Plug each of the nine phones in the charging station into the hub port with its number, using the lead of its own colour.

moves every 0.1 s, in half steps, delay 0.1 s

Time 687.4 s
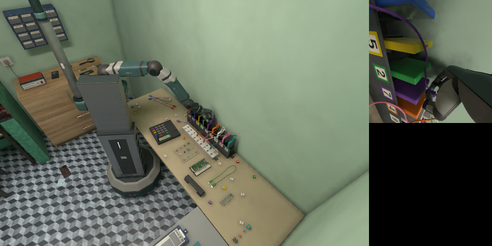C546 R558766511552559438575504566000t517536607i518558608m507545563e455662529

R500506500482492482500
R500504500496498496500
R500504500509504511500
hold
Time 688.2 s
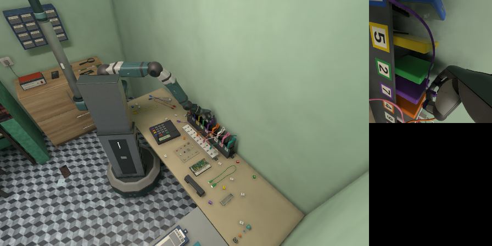C546 R558766511557552437573504569000t517536607i518558608m507545563e456664529

hold
hold
hold
hold
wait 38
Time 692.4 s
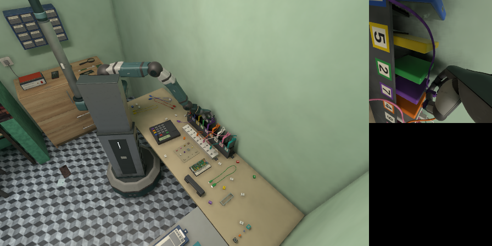C546 R558766511557552436573504569000t517536607i518558608m507545563e456664529

hold
hold
hold
hold
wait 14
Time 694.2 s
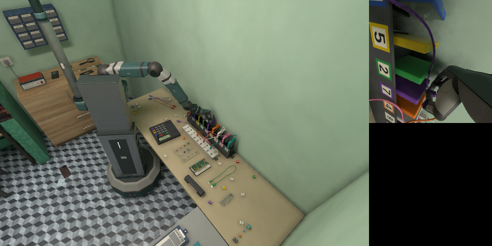C546 R558766511557552436573504569000t517536607i518558608m507545563e456664529

hold
hold
hold
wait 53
R498502500490496499500t503521486i504481487
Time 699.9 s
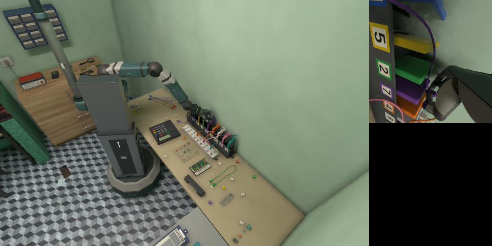C546 R558766511557552436573504569000t517536607i518558608m507545563e456664529

R498502500482492498500t504524483i505478484
R498504500479490496500
R496504498481492496500t504524482i505477483
R498504498491496495500
